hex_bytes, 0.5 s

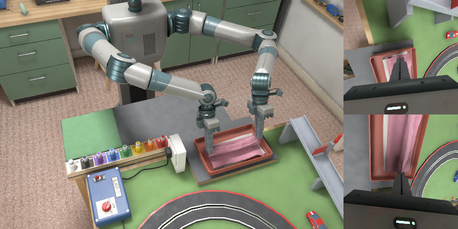R 176 1062 746, 12 93 -36, 30 -38 -88, 2. L 402 1063 824, 11 93 -35, 31 -37 -88, 2. Camera 1130, 1 75 66, 100 -1 0

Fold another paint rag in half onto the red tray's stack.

7FE8748C2800800800FD37FF86F8BC800800800FC3
